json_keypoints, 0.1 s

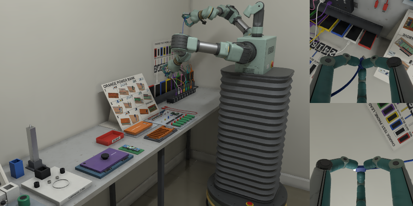R 573 -93 628, 95 -27 -18, 16 87 -46, 15, tips 0 -17 132, 14 6 132, -14 7 132. L 578 151 261, 69 -27 -67, -41 62 -67, 10, tips 0 9 130, 13 -6 132, -14 -6 132. Base. Camera -471 1923 679, 52 -80 -29, -84 -54 0
{"right": {"points": [459.8, -60.6, 649.1, 570.6, -108.3, 636.0, 576.3, -77.4, 619.6], "thumb": [0.0, -16.8, 131.9], "index": [13.7, 6.2, 131.9], "middle": [-13.7, 6.9, 132.0]}, "left": {"points": [494.7, 183.5, 340.6, 571.8, 159.8, 250.6, 583.8, 141.5, 270.5], "thumb": [0.0, 9.5, 130.4], "index": [12.7, -5.6, 132.4], "middle": [-13.8, -5.9, 132.3]}, "base": [0.0, 0.0, 0.000]}

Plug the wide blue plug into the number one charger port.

{"right": {"points": [476.7, -85.5, 601.3, 580.0, -138.6, 569.4, 586.5, -119.5, 565.2], "thumb": [0.0, -6.7, 124.1], "index": [5.4, -1.6, 124.8], "middle": [-5.0, -1.0, 125.8]}, "left": {"points": [504.8, 227.9, 395.9, 588.5, 192.4, 316.9, 590.4, 176.4, 328.7], "thumb": [0.0, -3.5, 121.4], "index": [-10.7, 6.1, 111.3], "middle": [10.2, 4.2, 111.3]}, "base": [-0.1, 0.1, 0.001]}
